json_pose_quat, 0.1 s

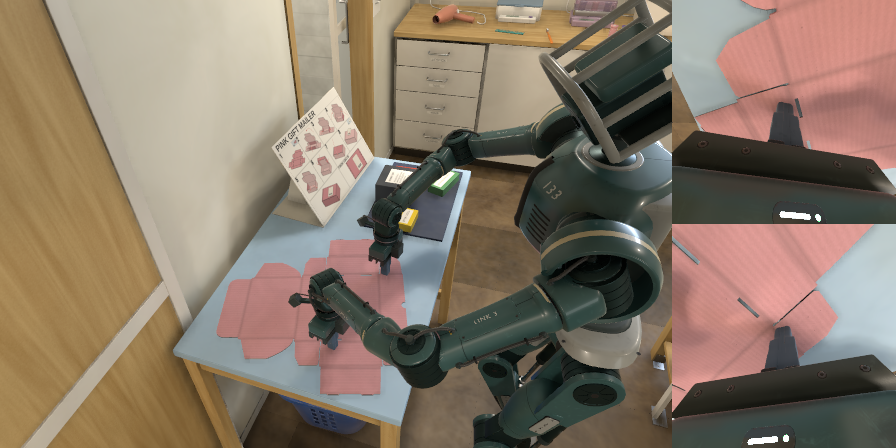R 460 -93 15, 1 0 -100, -28 -96 0, 0. L 534 179 15, 0 1 -100, -28 -96 -1, 0. Base. Camera 265 854 1019, 25 -72 -65, -96 -28 -6
{"right": {"position": [0.460, -0.093, 0.015], "rotation": [0.001, 0.990, -0.141, 0.006], "gripper": 0.000}, "left": {"position": [0.534, 0.179, 0.015], "rotation": [0.006, -0.990, 0.141, 0.002], "gripper": 0.000}, "base": [0.000, 0.000, 0.000]}

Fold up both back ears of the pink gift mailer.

{"right": {"position": [0.439, -0.097, 0.010], "rotation": [0.003, 0.983, -0.184, -0.003]}, "left": {"position": [0.538, 0.167, 0.009], "rotation": [0.006, -0.983, 0.184, 0.004]}}
